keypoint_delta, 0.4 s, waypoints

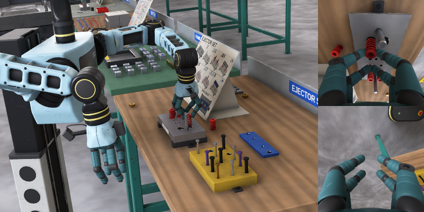R -148 501 958, 14 99 -1, 11 0 99, 22, tips 19 -19 131, 19 19 131, -19 19 131, -19 -20 131. L 52 603 1585, -5 98 19, -97 0 -25, 16, tips 19 15 130, 19 -17 131, -19 -6 127, -19 7 127. Base. Camera 1521, -3 34 94, 100 8 0

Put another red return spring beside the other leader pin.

R500500500500500500500500500t500500500i500500500m500500500r500500500 L499507501513499503485499496t500492497i500515494m500504498r500497498
